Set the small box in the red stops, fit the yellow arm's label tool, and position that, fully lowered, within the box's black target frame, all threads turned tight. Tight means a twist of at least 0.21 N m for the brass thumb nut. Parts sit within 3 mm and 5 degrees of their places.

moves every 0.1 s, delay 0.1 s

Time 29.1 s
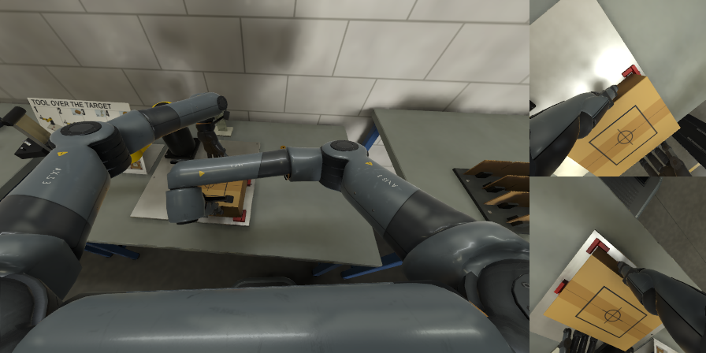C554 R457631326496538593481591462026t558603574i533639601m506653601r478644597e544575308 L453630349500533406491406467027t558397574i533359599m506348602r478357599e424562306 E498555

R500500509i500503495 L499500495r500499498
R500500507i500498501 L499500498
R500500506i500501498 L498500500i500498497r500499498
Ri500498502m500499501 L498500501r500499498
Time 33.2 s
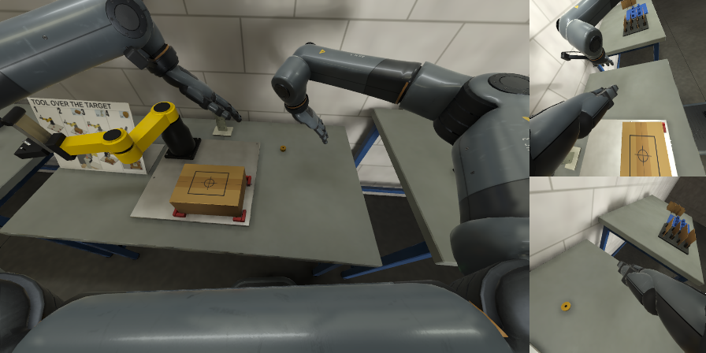C554 R533607372476596516597523507028t558603574i533643596m506653601r478644597e588543308 L461574341487597477412478457028t558397574i533357596m506347601r478356597e388536278 E498555

R536499526494478484500 L503484491512512491500
R530499522495481487500 L502487493510510492500
R521500516496486491500 L501491495507507494500
R512500509498492494500 L501495497503504497500
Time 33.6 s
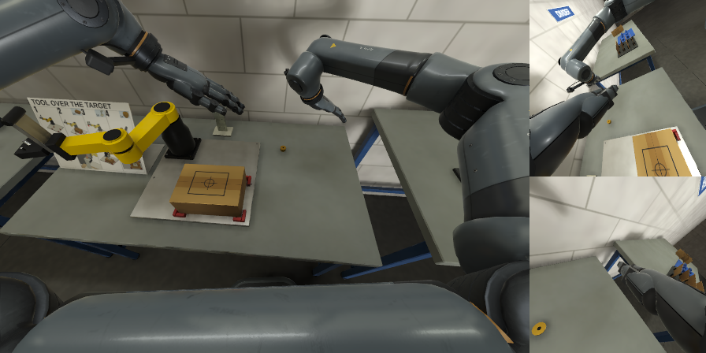C554 R549606383495600502593504537028t558603574i533643596m506653601r478644597e587540308 L462567339497600497404497471028t558397574i533357596m506347601r478356597e383535270 E498555

R505500504 L500498499501502499500
hold
hold
hold
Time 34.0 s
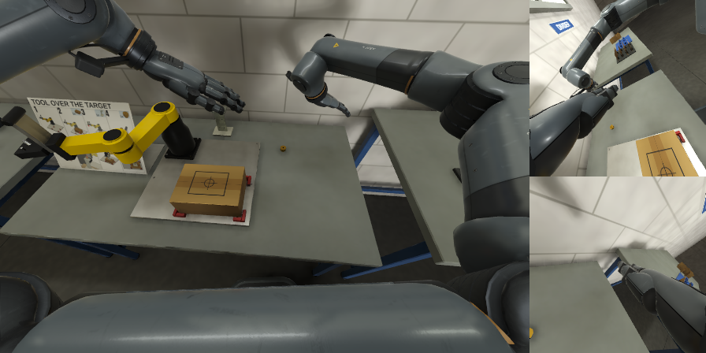C554 R552606385500600500590500543028t558603574i533643596m506653601r478644597e587539308 L463566338500600501403500475028t558397574i533357596m506347601r478356597e383535268 E498555

Lt503502501i500502502
Lt519519511i499509510m500506506r501507506
Lt521547530i498520519m500521516r505549523
Lt500575544i497529522m500529519r508590503
Lt456589539i497527517m500537515r507589465
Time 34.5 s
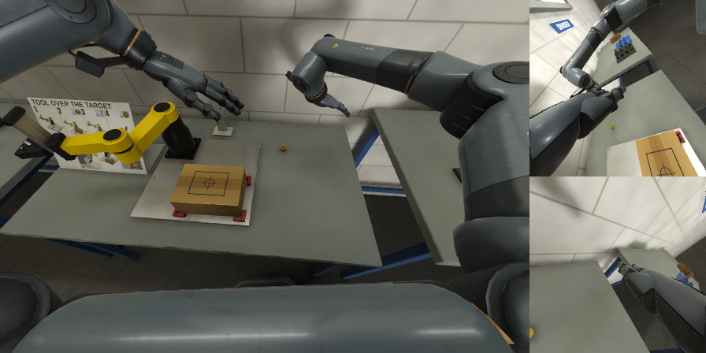C554 R552606385500600500590500543028t558603574i533643596m506653601r478644597e587539308 L463566338500600501403500475038t575415586i532366606m506355609r480371610e383535268 E498555

Lt442571520i498518509m500526508r504552452
Lt456542503
Lt480519497
Lt491507497r500500494
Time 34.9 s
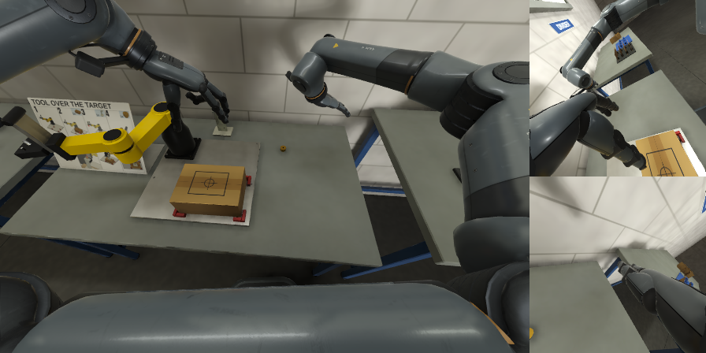C554 R552606385500600500590500543028t558603574i533643596m506653601r478644597e587539308 L463566338500600501403500475096t526506624i529394623m506392624r487460573e383535268 E498555

Lt495503499
hold
Rt503498501i500498502m500500501
Rt519481511i499491510m500494506r501491508 Lr500500499
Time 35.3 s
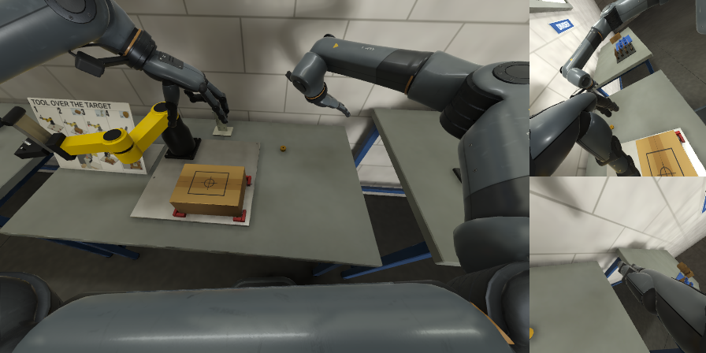C554 R552606385500600500590500543028t558603574i533643596m506653601r478644597e587539308 L463566338500600501403500475096t517513622i529394623m506393625r487460568e383535268 E498555

Rt522453530i497478520m500483515r505455523
Rt500425544i496470523m500467520r508412506
Rt457411539i497478515m500467516r507412467
Rt442428520i498485508m500476509r504445452
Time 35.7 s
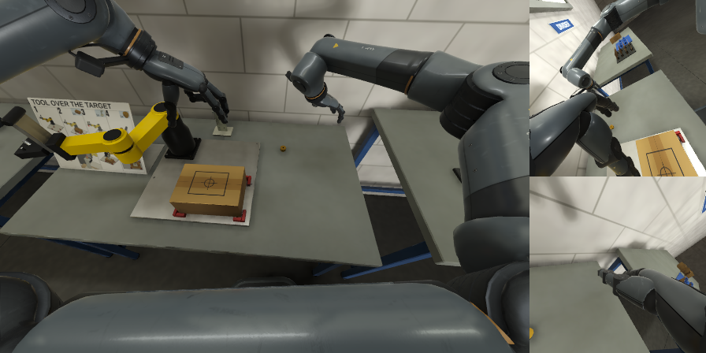C554 R552607385500600500590500543052t578560602i531622615m506635616r483594619e587539308 L463566338500600501403500475096t517513622i529394623m506393625r487460567e383535268 E498555

Rt458459504i499492504m500486503
Rt478482497i499495502
Rt490493498m500496500r500499494
R498502501500498500500t494506500i500496501m500493499r500501495 Lt500494502i499509501m500506500
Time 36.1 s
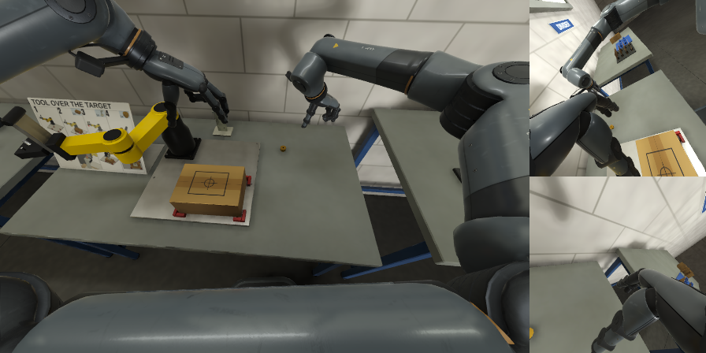C554 R552606385500600500590500543096t522490623i529605624m506608625r487540572e587539308 L463566338500600501403500475096t517513622i529394623m506393625r487460567e383535268 E498555

R495506503500495500500t498512501i499491501m500488500 Lt500490502m500511500
R490514507500491500500t499511501i499490500m500488500 Lt500495502i499507501m500505500
R485522511500485500500t500512500i499492499m500487500 Lt500495500m500505500
R481529515500479500500t500512500i499492499m500488500 Lt500497500i500503500m500501500
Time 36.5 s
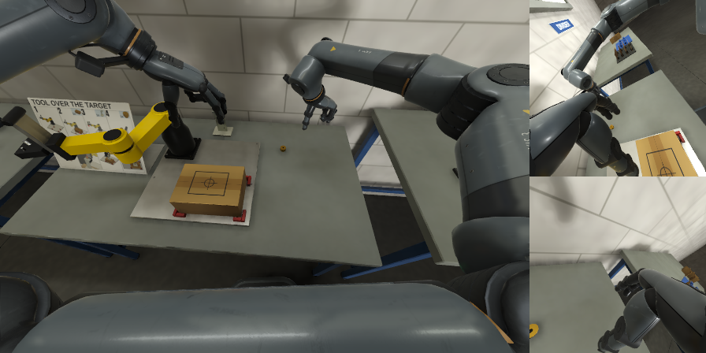C554 R550609387500600500587500550080t517499624i528594626m506597625r487541567e586541309 L463566338500600501403500475086t517505624i528403625m506401625r487460567e383535269 E498555

R477534518500475500500t500513500i499489500m500488500 Lt500491501i500505500m500504500r500500498
R474537520501473500500t500507500i499488500m500489500 Lt500499500i500499500m500501500r500499500
R473539520501472500500t500505500i500495500m500495500 Li500498500m500501500r500500501
R473539520501472500500t500503500i500496500m500496500 Lr500500501
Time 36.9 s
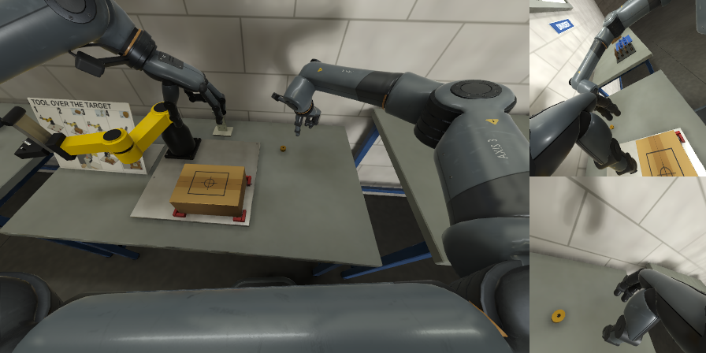C554 R540623394500600499565500576053t517513624i527582625m506582625r487541567e581548311 L463566338500600501403500475078t517500624i528407625m506404625r487460566e383535268 E498555

R474539519501472500500t500505500r500500499
R477538517501475500500t499500500r500499500
R481535514501480501500t500504500i500497500m500497500
R487528510501486501500t500499500i500499500m500499500r500500501
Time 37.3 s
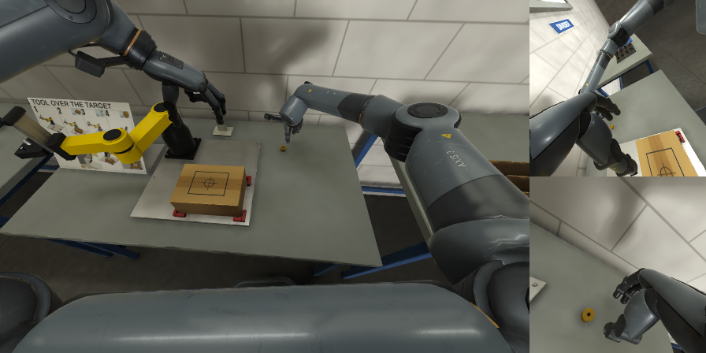C554 R529640402501600499530500595045t517516624i526578625m506578625r487540566e573558313 L463566338500600501403500475081t517502624i528405625m506404625r487460567e383535268 E498555

R493520506501492501500m500501500
R496511503501496500500m500501500
R499505501
hold
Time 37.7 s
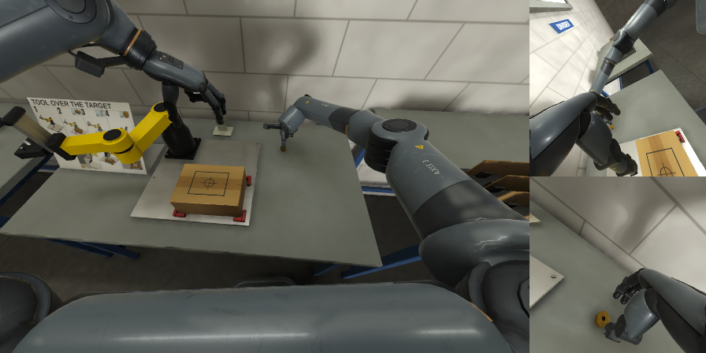C554 R525649405501600500516500599045t517516624i526577625m506578625r487540567e567565312 L463566338500600501403500475081t517502624i528405625m506404625r487460567e383535268 E498555

hold
hold
R499505498500500501500t500505500i499494500m500495500
R499512497
